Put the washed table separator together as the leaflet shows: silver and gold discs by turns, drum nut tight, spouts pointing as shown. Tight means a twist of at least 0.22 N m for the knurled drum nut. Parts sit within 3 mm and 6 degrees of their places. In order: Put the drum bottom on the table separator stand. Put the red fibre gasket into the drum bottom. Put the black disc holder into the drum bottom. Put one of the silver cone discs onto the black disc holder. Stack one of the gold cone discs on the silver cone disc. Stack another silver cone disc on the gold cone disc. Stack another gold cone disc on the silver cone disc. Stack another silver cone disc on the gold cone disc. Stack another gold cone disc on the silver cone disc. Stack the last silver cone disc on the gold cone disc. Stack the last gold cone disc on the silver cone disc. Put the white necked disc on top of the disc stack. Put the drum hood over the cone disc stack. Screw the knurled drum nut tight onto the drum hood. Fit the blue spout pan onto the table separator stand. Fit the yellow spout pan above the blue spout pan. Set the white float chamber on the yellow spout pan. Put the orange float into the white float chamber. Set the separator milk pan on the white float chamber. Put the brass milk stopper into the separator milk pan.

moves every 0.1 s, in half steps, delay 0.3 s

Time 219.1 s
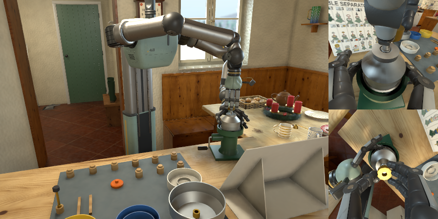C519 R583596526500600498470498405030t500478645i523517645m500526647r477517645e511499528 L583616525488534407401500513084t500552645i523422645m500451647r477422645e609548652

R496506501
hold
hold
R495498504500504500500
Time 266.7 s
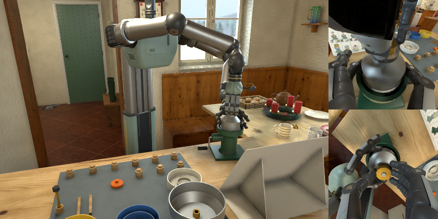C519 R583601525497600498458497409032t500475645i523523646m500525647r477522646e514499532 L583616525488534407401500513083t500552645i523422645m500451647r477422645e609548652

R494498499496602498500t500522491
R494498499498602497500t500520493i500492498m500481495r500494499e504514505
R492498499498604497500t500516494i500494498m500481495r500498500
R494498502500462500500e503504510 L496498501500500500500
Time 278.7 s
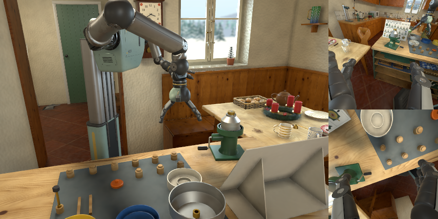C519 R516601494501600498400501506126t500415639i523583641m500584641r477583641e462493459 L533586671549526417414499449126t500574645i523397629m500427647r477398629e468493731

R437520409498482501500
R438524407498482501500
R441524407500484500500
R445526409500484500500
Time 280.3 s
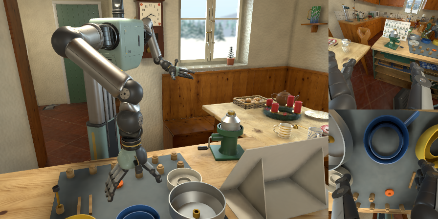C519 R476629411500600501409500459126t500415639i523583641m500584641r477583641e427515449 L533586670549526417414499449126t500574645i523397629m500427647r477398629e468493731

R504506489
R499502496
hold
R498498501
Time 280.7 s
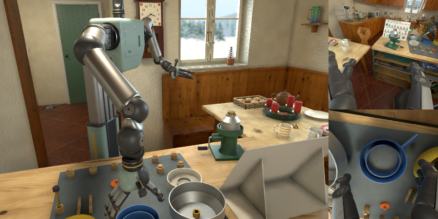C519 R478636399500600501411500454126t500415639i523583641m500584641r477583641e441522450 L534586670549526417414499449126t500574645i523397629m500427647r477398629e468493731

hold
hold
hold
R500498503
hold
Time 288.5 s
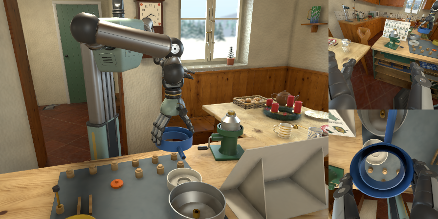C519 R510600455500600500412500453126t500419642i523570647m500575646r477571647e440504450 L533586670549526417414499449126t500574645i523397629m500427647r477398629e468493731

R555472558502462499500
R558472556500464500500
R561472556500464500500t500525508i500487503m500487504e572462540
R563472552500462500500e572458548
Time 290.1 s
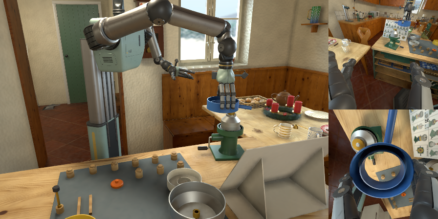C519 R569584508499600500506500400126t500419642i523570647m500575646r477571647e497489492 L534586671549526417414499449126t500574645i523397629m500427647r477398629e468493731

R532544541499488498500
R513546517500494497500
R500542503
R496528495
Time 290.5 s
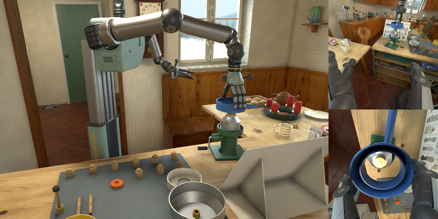C519 R582591522498600500526500403126t500419642i523570647m500575646r477571647e508496515 L534587671549526417414499449126t500574645i523397629m500427647r477398629e468493731

R495512496
R496502501
Rt500523508i500486503
hold
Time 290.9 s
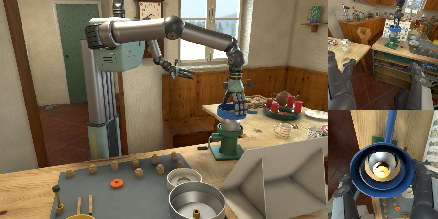C519 R583599524499600500528500404126t500419642i523570647m500575646r477571647e510503519 L533586670549526417414499449126t500574645i523397629m500427647r477398629e468493731

R495498496
hold
hold
hold
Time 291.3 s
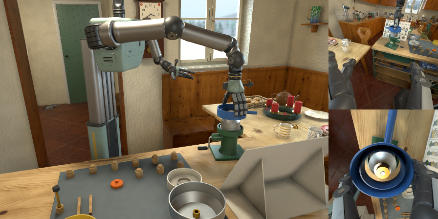C519 R583599524500600500528500404126t500419642i523569647m500575646r477571647e510504519 L533586671549526417414499449126t500574645i523397629m500427647r477398629e468493731

hold
hold
R496516501501500502500
R494536499501502502500
R494548499
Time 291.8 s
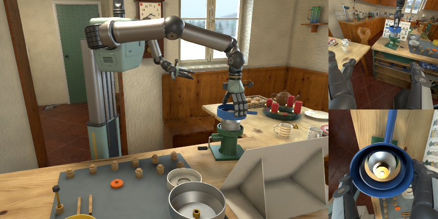C519 R583599524500600500528500404126t500419642i523569647m500575646r477571647e510504518 L533586671549526417414499449126t500574645i523397629m500427647r477398629e468493731

R496550498
R496544498
R494530499
R496518501
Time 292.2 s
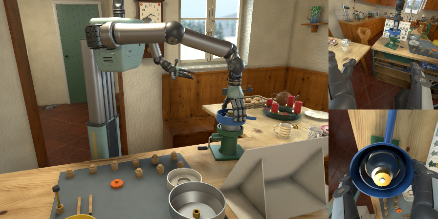C519 R583607524499600500527501404126t500419642i523569647m500575646r477571647e511509520 L534586671549526417414499449126t500574645i523397629m500427647r477398629e468493731

R496508498
R496502498
hold
hold
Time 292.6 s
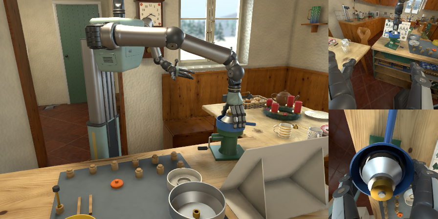C519 R583614524499600500527501404126t500419642i523569647m500575646r477571647e511514522 L533586671549526417414499449126t500574645i523397629m500427647r477398629e468493731

Rt500511505i500493502m500494502r500494502
R494498499t500501500i500500501m500500501r500500501
Rt500499500i500501500m500501500r500501500
R494494499
R494476499i500501500m500499500r500500501
R489458493t500501500m500501499r500501500
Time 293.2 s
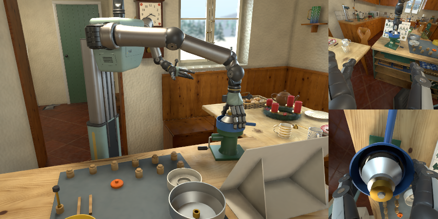C519 R583614524499600501527501404126t500418641i523570647m500576646r477572647e511515522 L533586671549526417414499449126t500574645i523397629m500427647r477398629e468493731

R469446473500502500500t500497498i500505499m500505498r500505498
R445446452500506500500t500495496i500510495m500507495r500509495
R429460434500512500500t500496497i500511494m500507495r500510494
R420482426503516500500t500499499m500504497
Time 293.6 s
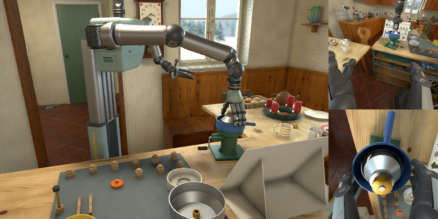C519 R583611524499600500527501404126t500417641i523572647m500576646r477573647e511510520 L534586671549526417414499449126t500574645i523397629m500427647r477398629e468493731

R416498424501518502500
R417506425500518500500
R418510427500520500500
R417512425501522502500
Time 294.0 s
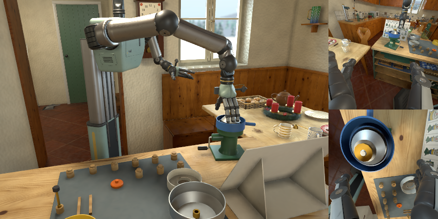C519 R569602511499600500519501402126t500413638i523582642m500583641r477582642e501499496 L533586670549526417414499449126t500574645i523397629m500427647r477398629e468493731

R418512427501522502500
R417514425500524500500
R418516424500524500500
R417516422500524500500t500501500
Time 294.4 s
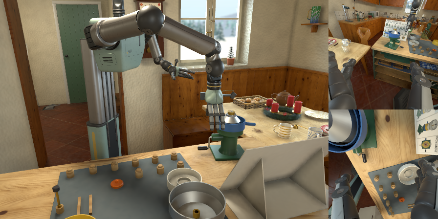C519 R551604495499600501504501400126t500414639i523584641m500584641r477584641e487497476 L533586671549526417414499449126t500574645i523397629m500427647r477398629e468493731

R418516427500524500500
R417516425500524500500
R417516425500526500500
R418516427500526500500e417526465
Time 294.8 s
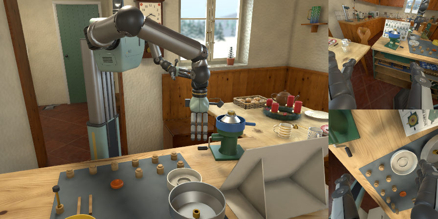C519 R534607478500600501485501401126t500414639i523584641m500584641r477584641e470499462 L533586670549526417414499449126t500574645i523397629m500427647r477398629e468493731

R418516427500526500500
R417518425500526500500
R420518426500526500500
R421518427498526501500e430526488
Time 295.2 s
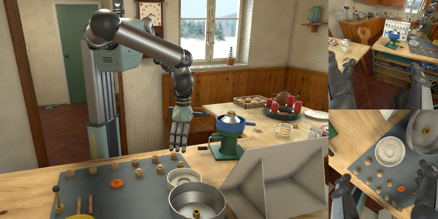C519 R517611462500600501467501406126t500415639i523584641m500584641r477584641e452503453 L533586670549526417414499449126t500574645i523397629m500427647r477398629e468493731

R418518427498526501500
R418518427500526500500
R418518427500526500500
R419516428500524500500
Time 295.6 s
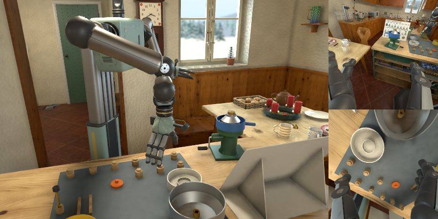C519 R499615446500600501448501414126t500415639i523584641m500584641r477584641e434508449 L533586670549526417414499449126t500574645i523397629m500427647r477398629e468493731

R419516428500524500500
R419518428500524500500
R421520430500524500500
R418520427498524501500
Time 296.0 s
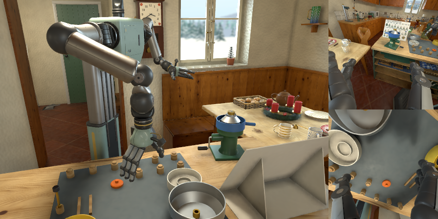C519 R484619432500600501435501424126t500415639i523584641m500584641r477584641e420511449 L533586670549526417414499449126t500574645i523397629m500427647r477398629e469493731

R418520427498524501500
R423520430499522498500
R421522430499522498500
R421522430498520501500
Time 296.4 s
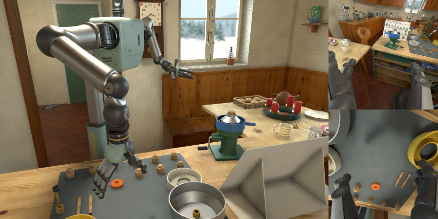C519 R464624413500600501420500440126t500415639i523584641m500584641r477584641e412514449 L533586670549526417414499449126t500574645i523397629m500427647r477398629e469493731

R422524432498518501500
R431524437497516500500
R448520452497512500500
R463516468500510500500
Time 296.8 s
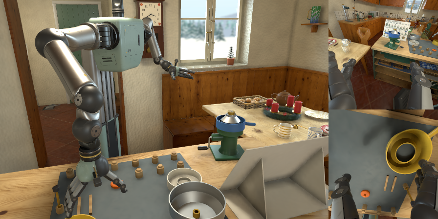C519 R449628400500600501412501452126t500415639i523584641m500584641r477584641e412516450 L533586670549526417414499449126t500574645i523397629m500427647r477398629e469493731

R478512484
R489506493
R496502498497500500500
hold
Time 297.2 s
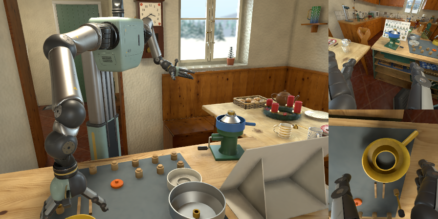C519 R435633386500600501407500462126t500415639i523584641m500584641r477584641e418521449 L533586670549526417414499449126t500574645i523397629m500427647r477398629e469493731

hold
hold
hold
hold
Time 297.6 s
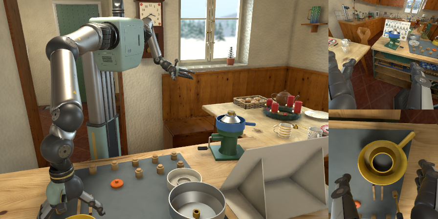C519 R433635385500600500407500463126t500415639i523584641m500584641r477584641e418522449 L533586670549526417414499449126t500574645i523397629m500427647r477398629e469493731

R502496499
R504492495
hold
hold
hold
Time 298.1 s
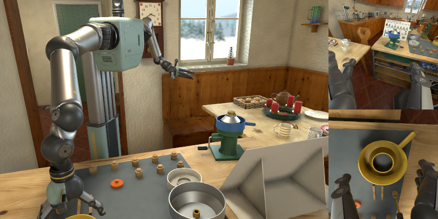C519 R434634385500600500407500463126t500415639i523584641m500584641r477584641e419522449 L533586670549526417414499449126t500574645i523397629m500427647r477398629e469493731

hold
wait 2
R497518500501502502500
R496538501
R498548501500500500500
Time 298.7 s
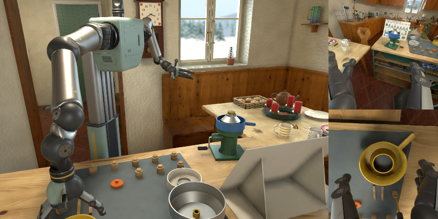C519 R434634384500600500407500463126t500415639i523584641m500584641r477584641e420522449 L533586670549526417414499449126t500574645i523397629m500427647r477398629e469493731

R497542500
R498528501
R497514502
R497504502
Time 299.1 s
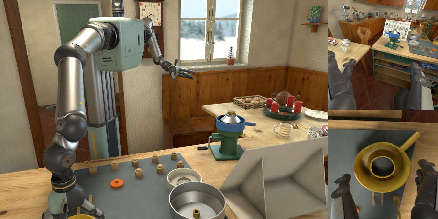C519 R434642384500600501407500463126t500415639i523584641m500584641r477584641e424527450 L533586670549526417414499449126t500574645i523397629m500427647r477398629e469493731

hold
hold
hold
Rt500500501i500496502m500497502r500497502
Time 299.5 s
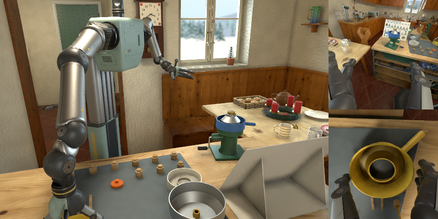C519 R434645384500600501407500463126t500415639i523584641m500584641r477584641e425531451 L533586670549526417414499449126t500574645i523397629m500427647r477398629e469493731

Rt500502502i500495503m500496503r500495503
Rt500503502i500495503m500495503r500495503
Rt500507504i500496503m500495503r500495503
Ri500496502m500494503r500496502
Rt500499500i500495503m500495503r500496503
R498498501t500498499i500494502m500501500r500496502
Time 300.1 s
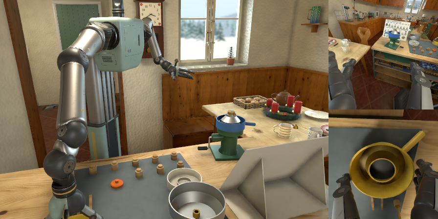C519 R434645384500600500407500463126t500416640i523580643m500581643r477580643e425531451 L533586670549526417414499449126t500574645i523397629m500427647r477398629e469493731

Rm500501500r500495502
Ri500496501r500494501
Ri500494500r500501500
Rr500502500
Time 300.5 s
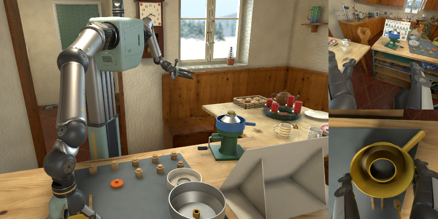C519 R434645384500600500407500463126t500417641i523575646m500578645r477576646e425531451 L533586670549526417414499449126t500574645i523397629m500427647r477398629e469493731

Rt500505503i500501500m500496502r500499500
Rt500514507i500498502m500492503r500493502
Rt500522509i500492503m500488504r500489503
Rt500527510i500486504m500485505r500487504
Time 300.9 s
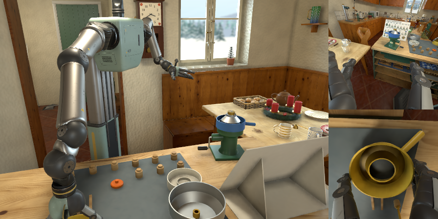C519 R434645384500600501407500463126t500415640i523569646m500579645r477574646e426531451 L533586670549526417414499449126t500574645i523397629m500427647r477398629e469493731

Rt500526508
Rt500527509i500486503m500486505r500486503
hold
hold
R501480504
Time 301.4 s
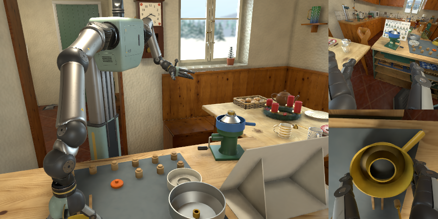C519 R434645384500600501407501463126t500419642i523570647m500575646r477571647e425531451 L533586670549526417414499449126t500574645i523397629m500427647r477398629e469493731

R509460511
R532450531500504500500
R553446555500510500500
R567448567500520500500
R574452572501528502500
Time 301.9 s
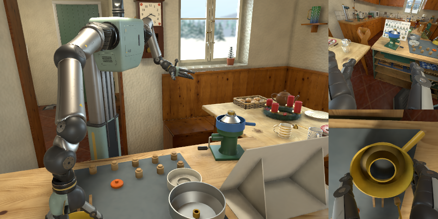C519 R435641385500600500407500463126t500419642i523569647m500575646r477570647e423526450 L533586670549526417414499449126t500574645i523397629m500427647r477398629e469493731

R576458575501532502500
R576462575500534500500t500526508
R575464574502536499500
R572464570502538499500
